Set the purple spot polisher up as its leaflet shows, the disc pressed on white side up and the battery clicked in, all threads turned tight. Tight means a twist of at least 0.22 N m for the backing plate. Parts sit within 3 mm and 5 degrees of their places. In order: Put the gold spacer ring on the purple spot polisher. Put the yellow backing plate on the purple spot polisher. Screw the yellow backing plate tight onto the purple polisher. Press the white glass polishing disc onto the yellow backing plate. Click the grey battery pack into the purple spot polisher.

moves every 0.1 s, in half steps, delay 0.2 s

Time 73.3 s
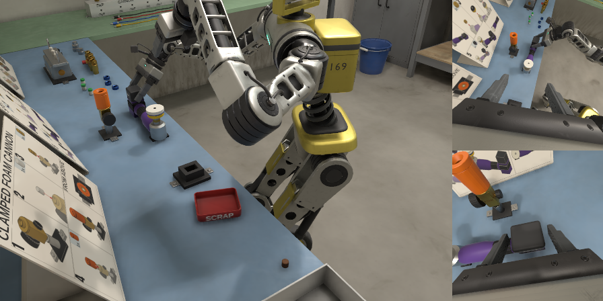C535 R413656565440572465450500586079e503642620 L464587485459573555581500559076e509589401

R524404506e476470505
R531402503501500497500
R532410501502500495500
R527428503
R518456502
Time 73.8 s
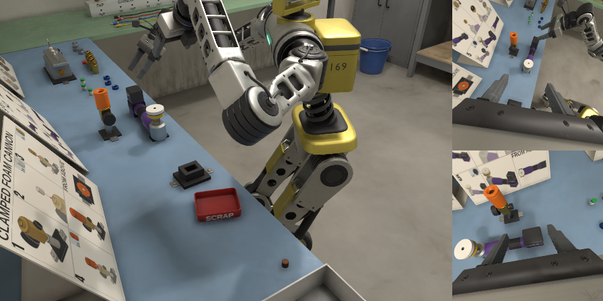C535 R418633566440572465450500587079e498634622 L464587485459573555581500559076e509589401

R508482499
R502496499
hold
hold
hold
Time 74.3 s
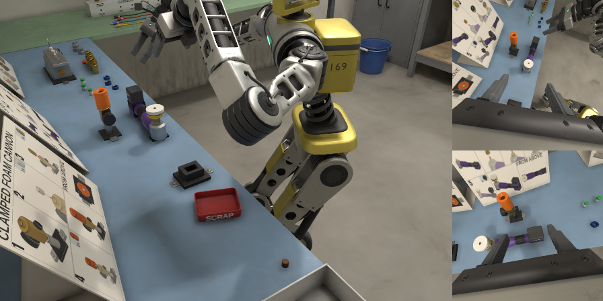C535 R422622566441573466450500587079e494629623 L464587485459573555581500559076e509589401

hold
hold
hold
hold
hold
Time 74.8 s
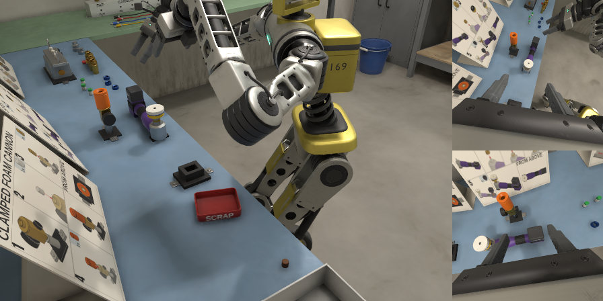C535 R422622566441573466450500587079e494629623 L464587485459573555581500559076e509589401

hold
hold
hold
hold
hold
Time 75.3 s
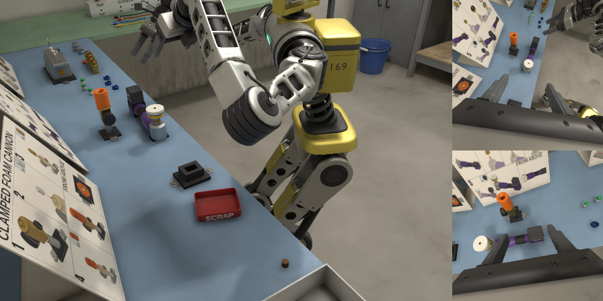C535 R422622566441573466450500587079e494629623 L464587485459573555581500559076e509589401

done
